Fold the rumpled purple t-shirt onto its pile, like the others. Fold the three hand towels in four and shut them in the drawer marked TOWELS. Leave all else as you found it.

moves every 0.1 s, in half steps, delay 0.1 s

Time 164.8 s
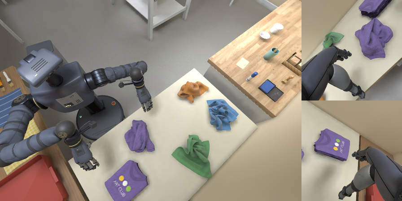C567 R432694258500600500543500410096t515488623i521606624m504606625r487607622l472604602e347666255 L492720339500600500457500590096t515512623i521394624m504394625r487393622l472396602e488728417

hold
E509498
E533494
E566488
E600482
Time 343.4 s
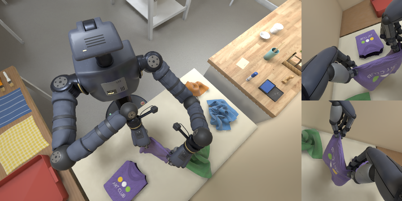C567 R499686274517598505526501403002t512540624i521555627m504558627r487547622l472549609e420651253 L528686254485598510557500582000t519459624i523444627m504448625r488453622l473451610e566692328

B519499446
B515499457
L503498505 B511499469
Rm500485493 B506500485
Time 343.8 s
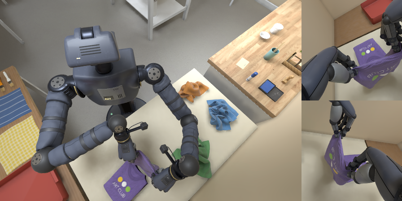C567 R486686259517598503511501401002t512540624i522554627m505559627r487547622l472549609e403651251 L511686235487598512569500572000t519458624i523444627m504448624r488453622l473451610e559692301

R503498505 L505498505
hold
hold
hold
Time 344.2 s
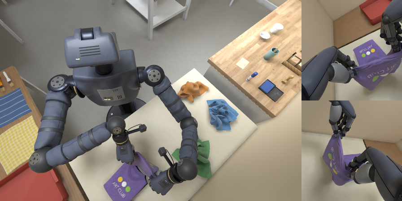C567 R485686259517599502509501400002t511540624i522554627m503558627r487547622l472549609e401651251 L511686234487598512570501571000t519459624i523444627m504448624r488453622l473451610e558692297

hold
hold
hold
hold
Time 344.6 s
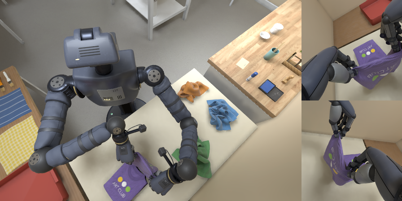C567 R485686258517598502509501400002t511540624i522554627m503558627r487547622l472549609e401651251 L510686234487598512570500571000t519459624i523444627m504448624r488453622l473451610e558692297

hold
hold
hold
hold
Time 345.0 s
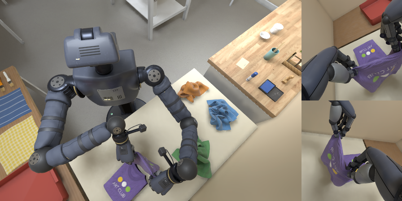C567 R485686258517598502509501400002t511540624i522554627m503558627r487547622l472549609e401651251 L510686234487598512570500571000t519459624i523444627m504448624r488453622l473451610e558692297

hold
hold
hold
hold
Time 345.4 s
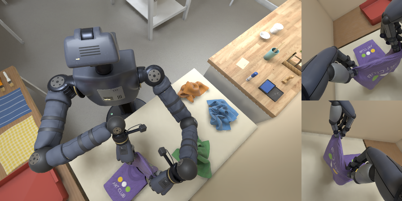C567 R485686258517598502509501400002t511540624i522554627m503558627r487547622l472549609e401651251 L510686234487598512570500571000t519459624i523444627m504448624r488453622l473451610e558692297

hold
hold
hold
hold
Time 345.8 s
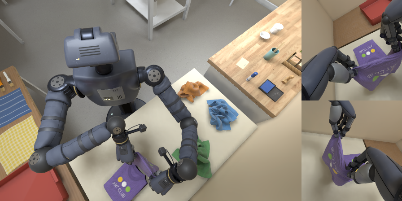C567 R485686258517598502509501400002t511540624i522554627m503558627r487547622l472549609e401651251 L510686234487598512570500571000t519459624i523444627m504448624r488453622l473451610e558692297

hold
hold
hold
hold
